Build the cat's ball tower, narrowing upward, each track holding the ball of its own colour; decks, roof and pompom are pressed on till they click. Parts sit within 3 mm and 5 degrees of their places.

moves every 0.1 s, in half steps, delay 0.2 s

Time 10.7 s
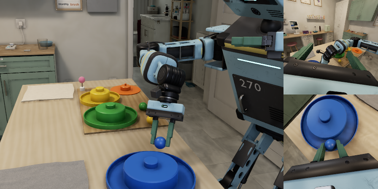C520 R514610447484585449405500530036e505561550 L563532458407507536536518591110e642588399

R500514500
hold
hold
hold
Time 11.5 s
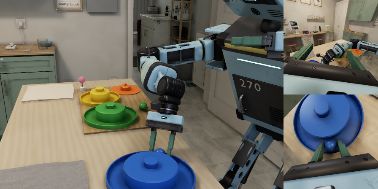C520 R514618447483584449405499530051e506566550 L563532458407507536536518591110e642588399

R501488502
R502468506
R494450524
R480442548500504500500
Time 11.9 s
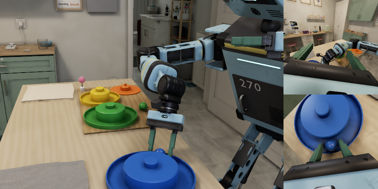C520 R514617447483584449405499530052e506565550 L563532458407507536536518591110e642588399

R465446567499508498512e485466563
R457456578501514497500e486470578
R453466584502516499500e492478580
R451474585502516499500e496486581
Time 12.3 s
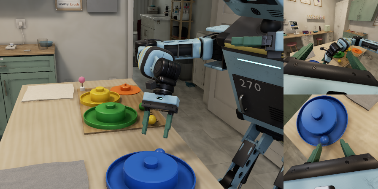C520 R509604459481584450406500535064e503559560 L563532458407507536536518591110e642588399

R449478585502518499500e501488581
R449480585502518499500e505490581
R447480586500518500500e510490577
R447484586502516499500
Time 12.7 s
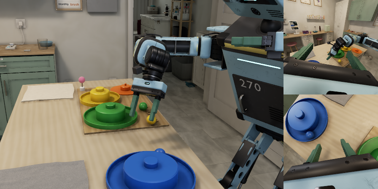C520 R498598478475585453412500547064e502555578 L563532458407507536536518591110e642588399

R449484585502516499500
R447484586500518500500
R447486586502518499500
R447488586502516499500
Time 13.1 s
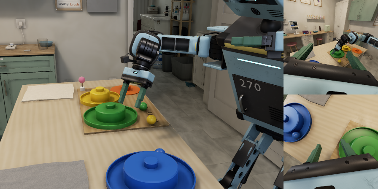C520 R486594497469585457419500558064e504554595 L563532458407507536536518591110e642588399

R446494584502516499500
R447502582502514499500e527496556
R454510566500510500500
R471520541500506500500
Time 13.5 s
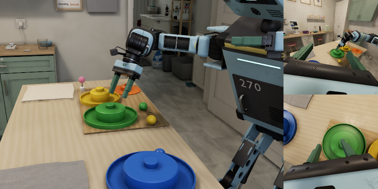C520 R474592516465586462426500568064e510554610 L563532458407507536536518591110e642588399

R486520518
R493508505
R498502501
hold
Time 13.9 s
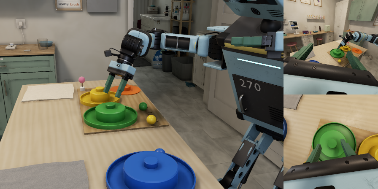C520 R468596524464586463429500570064e514554617 L563532458407507536536518591110e642588399

hold
R499514498
R496530495
R493540494
R493544494
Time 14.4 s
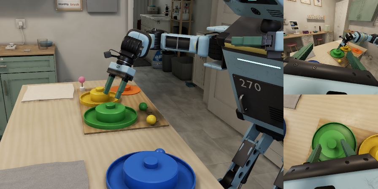C520 R468597524464586464429500570064e513555617 L563532458407507536536518591110e642588399

R494536496
R496524500500500500461
R497512499
hold
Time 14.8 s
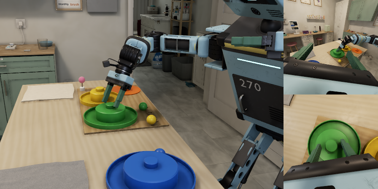C520 R467606523464586464429500570064e513557615 L563532458407507536536518591110e642588399

R500502500
hold
hold
R500478500
R503452497
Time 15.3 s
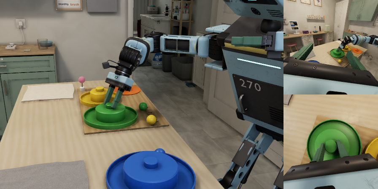C520 R466607523464586464429500570039e513558615 L563532458407507536536518591110e642588399

R510434475
R521434447500496500500e479478461
R529448423500490500500e472476442
R534466408498488501500
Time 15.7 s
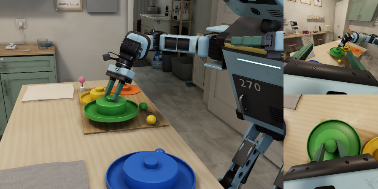C520 R468597519464586463429500570039e512556614 L563531458407507536536518591110e642588399

R538478402498486501500
R540484402498484501500
R540490402500484500500
R541492399500484500500e483488410
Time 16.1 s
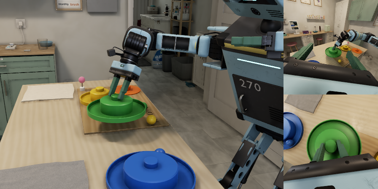C520 R476590499468586460422500563039e506552599 L563532458407507536536518591110e642588399

R539492400500484500500
R540492402498486501500
R540494402498486501500
R540492402500484500500
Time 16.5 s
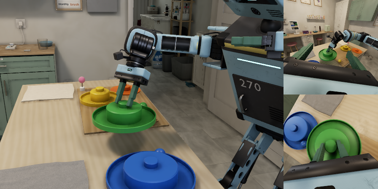C520 R485588476473586456415500553039e502551580 L563532458407507536536518591110e642588399

R540492402500484500500e510492408
R541492399499484503500e517490408
R539494400499484503500e523492408
R540494402498486501500
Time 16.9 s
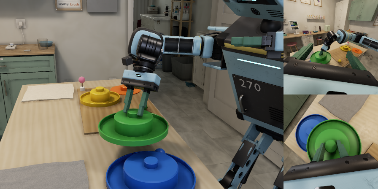C520 R494587454478586454409500542039e503550559 L563532458407507536536518591110e642588399

R539498404500488500500
R536502409500490500500
R527508430498494501500
R517512455
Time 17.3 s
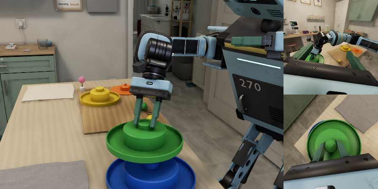C520 R503586433483586452405500533039e510549538 L563532458407507536536518591110e642588399

R506508481498498501500
hold
hold
hold
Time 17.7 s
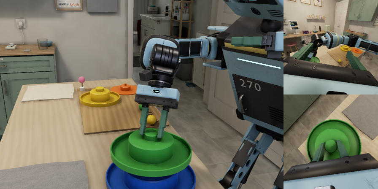C520 R506589424484585451405500530039e515550528 L563532458407507536536518591110e642588399

R502514495
R504528492502502499500
R504530494
R502524499
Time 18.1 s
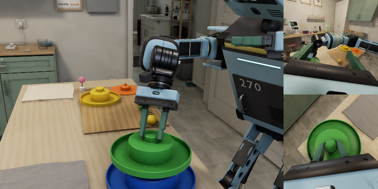C520 R506590424484585450405500530039e515551528 L563532458407507536536518591110e642588399

R501522502
R500522500
R500522500
R500520500
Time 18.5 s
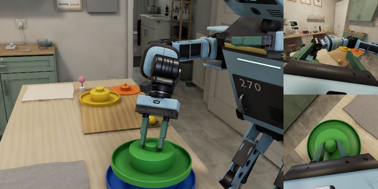C520 R507596423484586451405500531039e516554527 L563532458407507536536518591110e642588399

R500518500
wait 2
R500508500
R500502500502498499525
R500500500
